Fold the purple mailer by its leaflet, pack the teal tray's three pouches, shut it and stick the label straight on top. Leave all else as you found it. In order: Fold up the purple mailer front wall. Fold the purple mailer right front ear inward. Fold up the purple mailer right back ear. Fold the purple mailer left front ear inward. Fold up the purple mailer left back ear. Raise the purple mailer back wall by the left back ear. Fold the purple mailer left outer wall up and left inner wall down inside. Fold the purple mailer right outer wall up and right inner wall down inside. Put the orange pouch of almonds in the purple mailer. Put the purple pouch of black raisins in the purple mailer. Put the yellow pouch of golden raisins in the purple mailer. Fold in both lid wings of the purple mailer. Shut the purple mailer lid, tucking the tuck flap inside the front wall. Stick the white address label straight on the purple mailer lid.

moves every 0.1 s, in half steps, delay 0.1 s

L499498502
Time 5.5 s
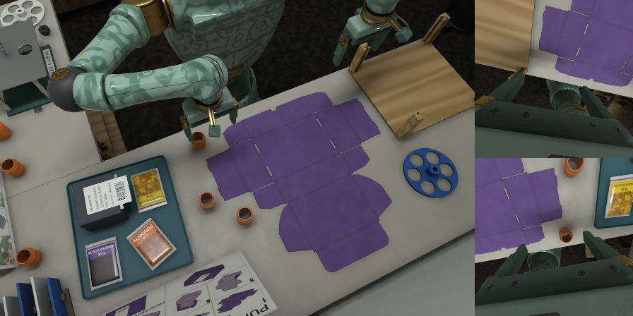C566 R483684352500600499409500458110e412642353 L578671402500600500409500458110e621632458

R499494502 L499494502
R499482504e497476507 L499482502e494470511
R499464504498500499500e497454513 L499466504498500499500e489444520
R499450504e498440519 L498450506e486432520
R497444503e499438517 L498442506e485432516
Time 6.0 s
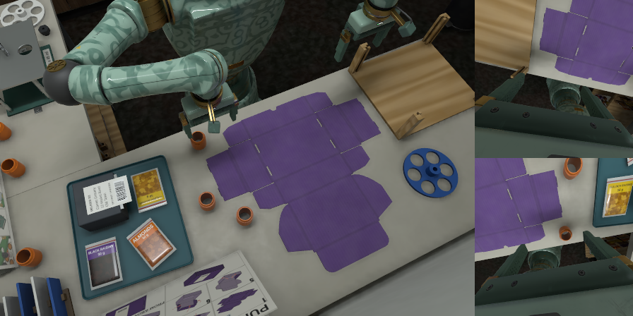C566 R483679352501600499409500458110e411637354 L578665402500600500409500458110e619626460

R500440500e501436518 L500440500e483432515
R500452500e500446516 L501452498e487444513
R499460502e501454511 L500460500e490454510
R500464500e501460511 L500464500e491458508
R500466500e501462508 L500466500e492460507
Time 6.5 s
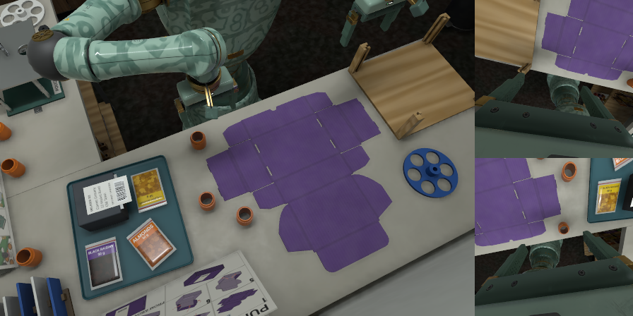C566 R483666352500600499409500458110e411622358 L578652402500600500409500458110e616610464

R500464500e501456511 L500462500e491456508
R500466500e502458510 L502466501e492458507
R500466500e502456510 L500466500e492456507
R500470500e502456510 L500470500e492454507
R500480500e502466507 L500480500e493464505
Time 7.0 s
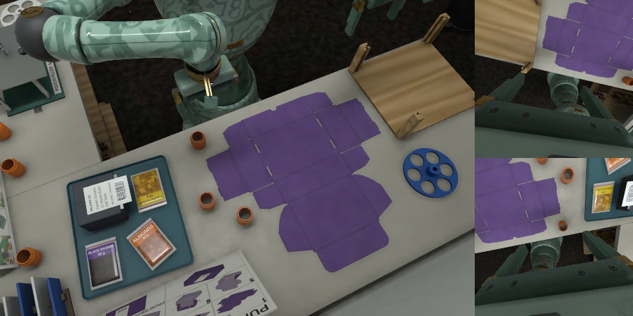C566 R483657352501600499409500458110e411611361 L578643402500600500409500458110e613599465

R500494500502500501500 Le497486500
L501500498
hold
L500496500500500500500
hold
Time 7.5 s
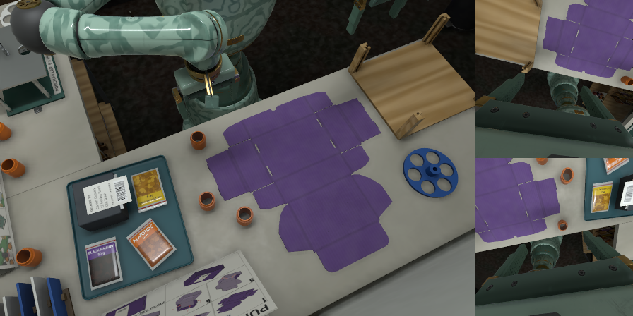C566 R483656352500600500409500458110e412607362 L578642402500600500409500458110e612594466

R516494513508510491500
R554490538525532469500
R587478561543552453497
R596462565556562450500
R594446558563566454500
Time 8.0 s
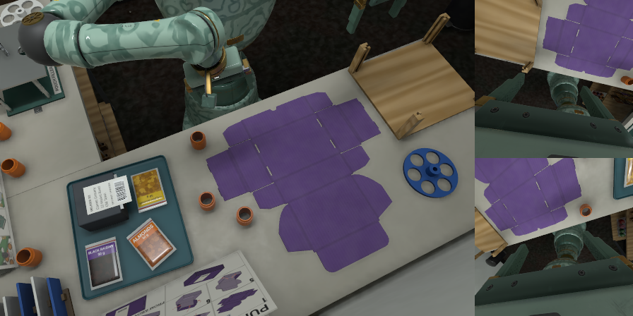C566 R495653360525595518405527485107e412614361 L578642402500600500409500458110e612594465

R586432549567564459500
R578422537570562464497
R571412524575562468500
R564406510580560472500e500538500
R555406498580554475500e499532502
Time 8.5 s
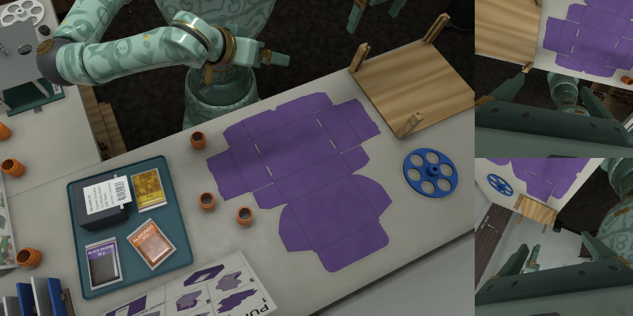C566 R516634370568561540430540559104e412628359 L578642402500600500409500458110e612594466

R547408487581550476500
R537410473583548480500
R529410461586546480496
R522414451588544481500
R513432452575536484500
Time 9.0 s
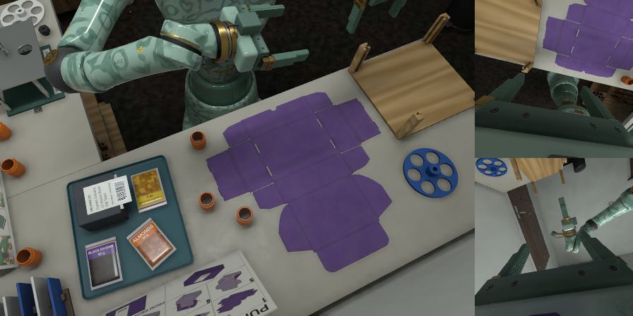C566 R527611364593517533469489594100e412634359 L578642402500600500409500458110e612594466

R505460471544520490500
hold
R500498500
hold
hold
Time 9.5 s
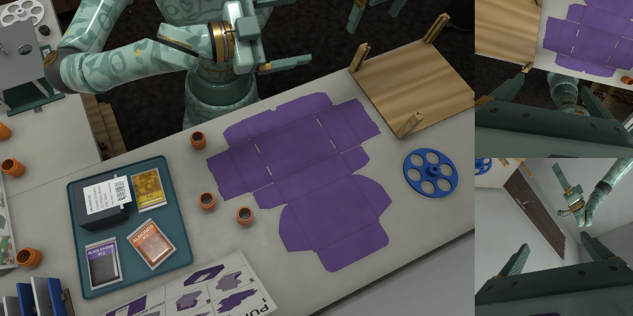C566 R528605359597504524479464591100e412635360 L578642402500600500409500458110e612594466

hold
hold
hold
R500498503
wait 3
R498428455503524464500 L492514488502500501500
R489358409508550427500 L483528473503500503500
R462340392509558412500 L478536467504500501500
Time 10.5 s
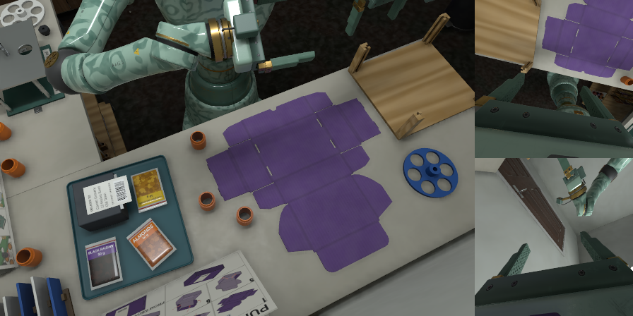C566 R528595353598488513484466593100e412636360 L577644400499600501409500458110e612595464

R433352399511554414500e486474501 L478534467
R410380404521548417500e489478501 L478534467502500501500
R405420398538542425500e504500498 L478534467503500503497
R434488390564524444500 L479536465503500503500
R472554382590506459500 L479536465503500503500
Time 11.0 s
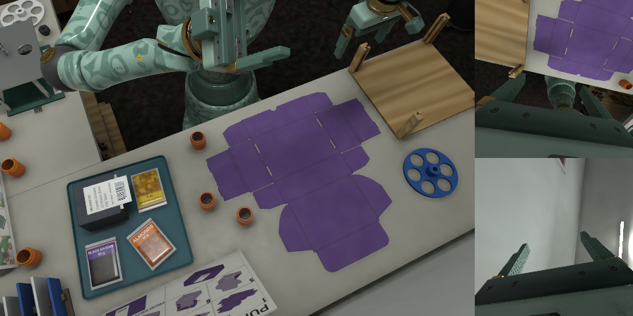C566 R510565327564431466495452587100e411634360 L572653391498600505409500458107e609598453

R503608389605496472500 L479534465
R518640401609496480500 L480534468502500501500
R529680426616498491500e527514496 L478534467503500500500
R538712453621498500500e524512496 L478534467504500501500
R538722495616498512500e524506496 L478534467
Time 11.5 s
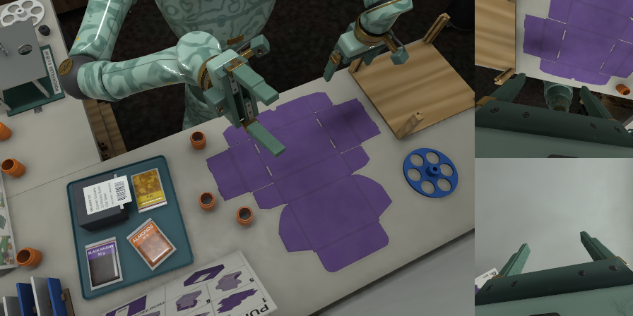C566 R513599302555479419481403512100e417640359 L566663382497600508409500458107e604602442

R538718536610494523500e525502495 L480536468502500501497
R531704579605488529500 L479534465502500501500
R522688613599482534500 L479534465503500503500
R510648631579484539500 L478534467503500503500
R497606637554488544503 L480534468
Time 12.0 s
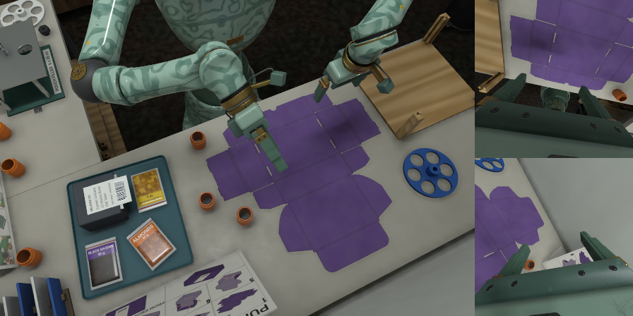C566 R521653318554563444505431428100e423642358 L561672372495599511409500458104e598609431

R493582639539488544500 L480534468502500501500
R490576639536490545500 L480534468503500500500
R490576639536490545500 L478534467503500500500
R490574636536490545500 L479534465502500501497
R490574639536488545500 L479536465503500503497
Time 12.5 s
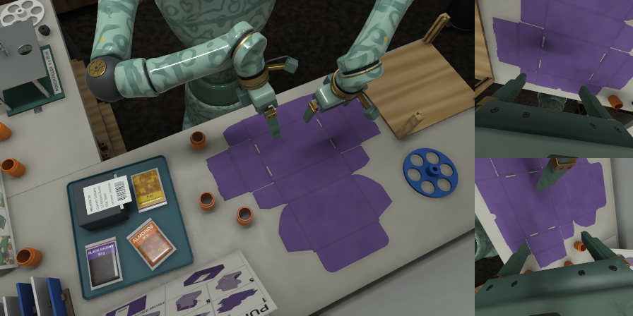C566 R518675353526593475533467411103e432637356 L555681363494599514409500458103e589616422

R490568633533490542500 L480532468
R491544591523494529500 L485520480
R495516537 L495506493
hold
hold
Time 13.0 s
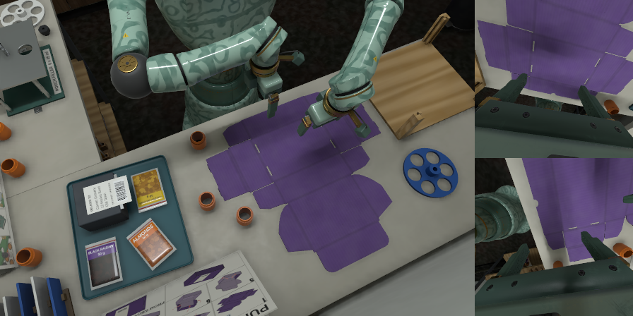C566 R516687375502600494542494410103e446635357 L552687358493598516409500458101e581622416

hold
hold
hold
L500498500
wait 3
B499502500
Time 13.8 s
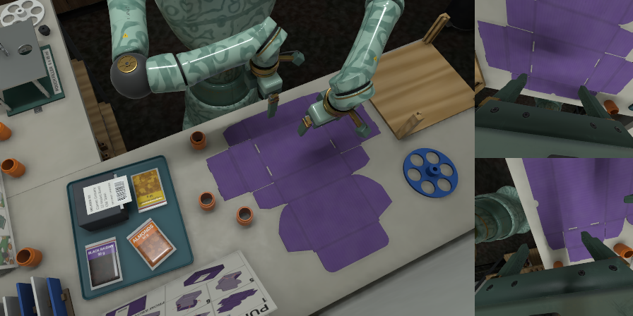C566 R516687375503600495542494410103e446635357 L552687358493599515409500458101e581622417

B498510499
B496518497
B496518497
B497510499
hold
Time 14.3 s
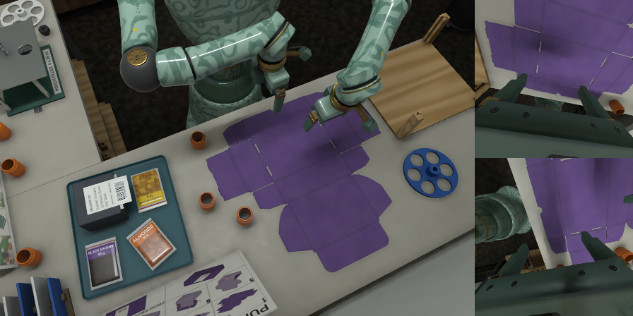C566 R521686379502600495542494409103e450635361 L557687362493599515409500458101e585622419

hold
R498500499
hold
hold
hold
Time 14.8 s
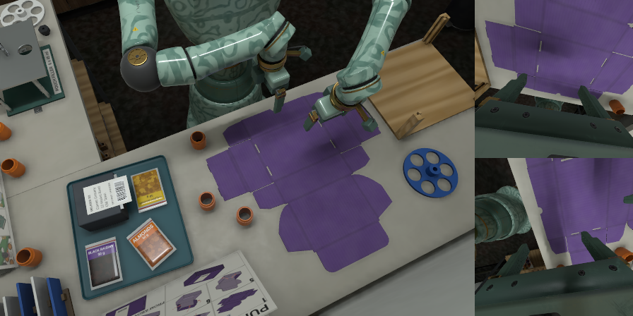C566 R521687379502600495542494409103e450635361 L557687361493599515409500458101e586622420

hold
R503538497 L500540500
R507578495 L498582499
R508600493 L497604497
R508598491 L498598496
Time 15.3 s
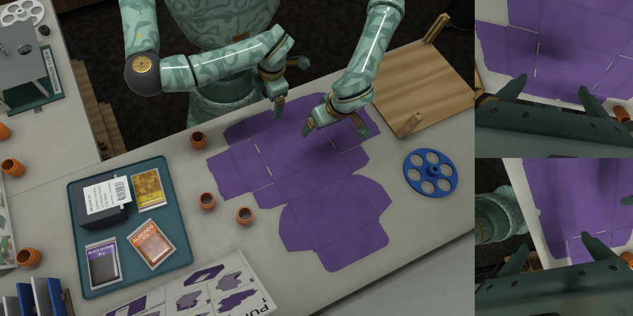C566 R522697378502600495542494409103e450641362 L556698361493598516409500458101e585627419

R507598495501502498500 L498598499500502500500
R507594495 L498594499
R504568495 L498570499
R501542498 L500544500498500499500
R502520501 L502522501
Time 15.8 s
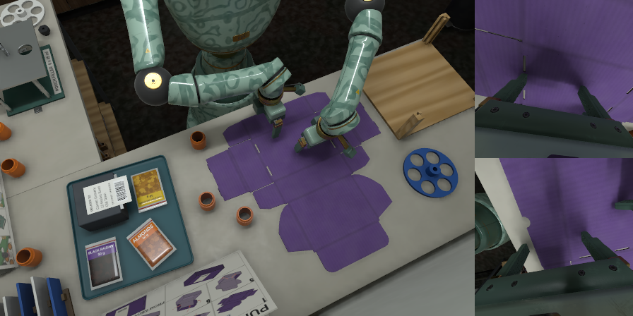C566 R523719376502600496541495409103e451657367 L556721360492598516409500459101e578643418

R500512503 L499516502
R500506500 L499516502501500498500
hold
hold
R501504498
R501508498
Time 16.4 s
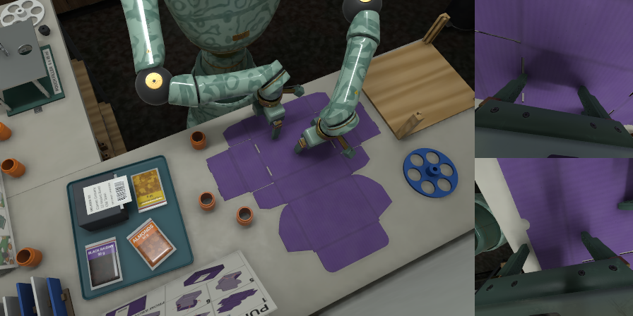C566 R523722377502600495541495409103e451659368 L556721360492599515409499459101e577644418

hold
hold
R503504493 L499516502
R504502488 L499518502
R505500484
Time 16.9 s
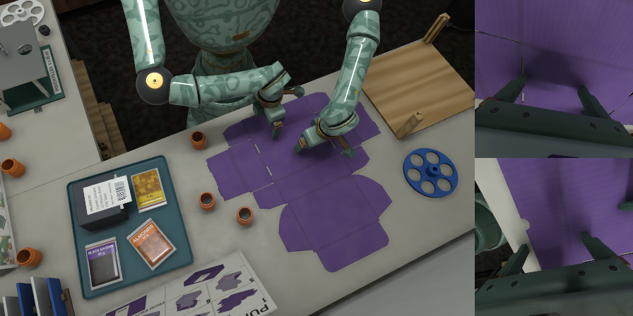C566 R523722376502600496541496409103e451659368 L556722360492599515409499459101e577644418

R505500484
R506500487
R506500489
R505496491
R505490491e500500500
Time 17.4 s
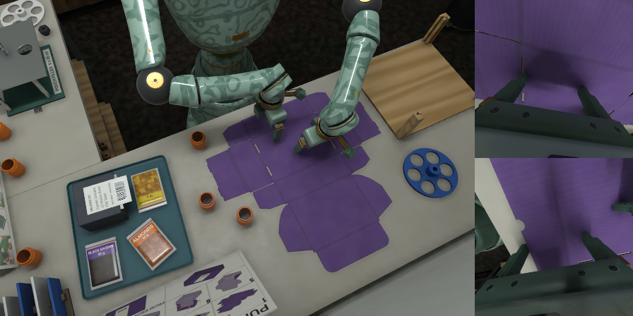C566 R524722374502600496541496409104e452659368 L556721360492599515409499459101e577644418

R503486493
R502488494
R500496497
R499504502
R498510506
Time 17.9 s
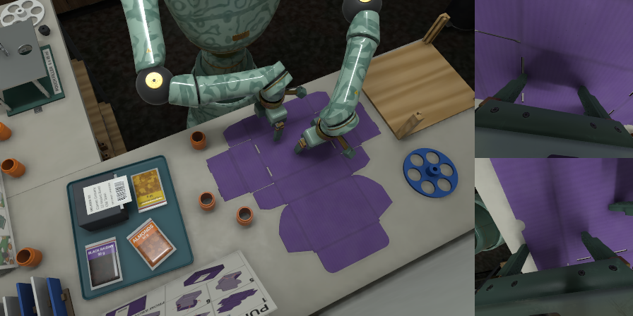C566 R524720374502600495541495409103e451658367 L556722360492599515409499459100e577644418

R498512506
R501510498
R503506493
R505500491
R504498488
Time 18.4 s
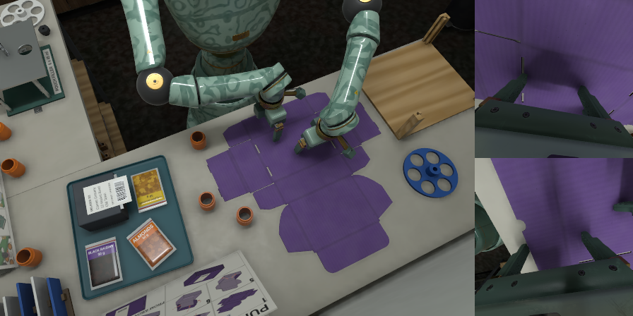C566 R524722374502600495541495409103e451659368 L556722360492599515409499459100e577644418

R503492490
R503484490
R505480491496500499500
R504476488490500497500
R506468487485500493500
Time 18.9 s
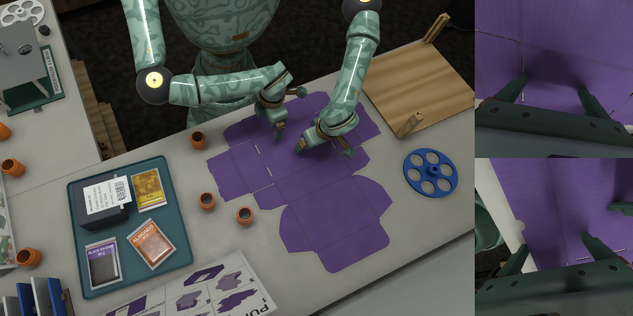C566 R524719374502600494542494409104e452658367 L556721360492599515409499458100e577644418

R507462482479502491500
R509454479474502487500
R510452475470500486500 L501518506
R505452468469500488500
R501460464472500487493
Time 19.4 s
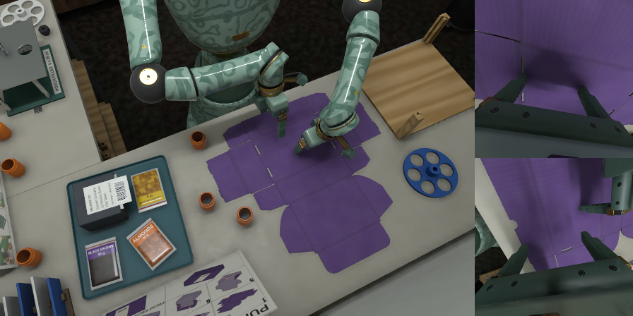C566 R526707369513595473540470413103e450653365 L556722360492599515409499458100e577644418

R497474459483500492500
R496492458494500498476
R497510456
R501524457500500500482
R505534463
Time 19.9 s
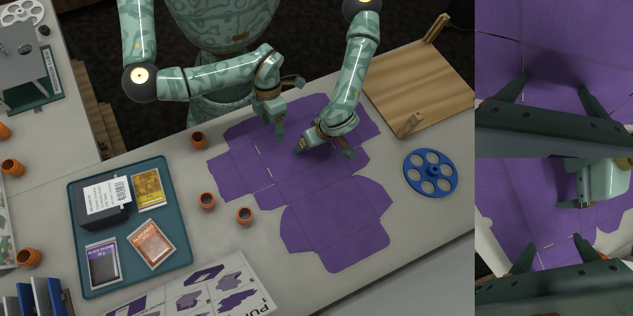C566 R525704358517591463538460417060e446651364 L556722360492599515409499458100e577644418

R510538469500500500488
R512540476
R507530482502500501500
R483484512518500507500
R454436540533500514507
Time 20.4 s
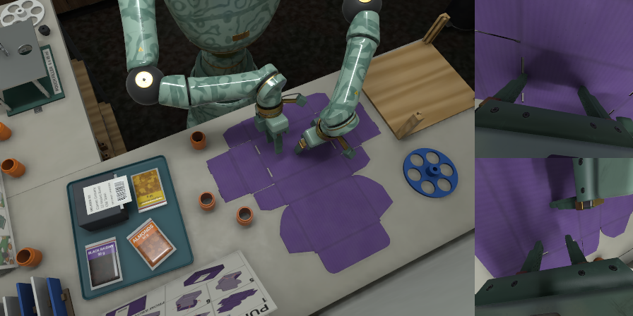C566 R527713352516592465538462416044e447655366 L556722360492599515409499458100e577644418

R429420553537498517500
R412434552533498516503
R404468548515500507500
R404502546494502498472
R402522544482500493500
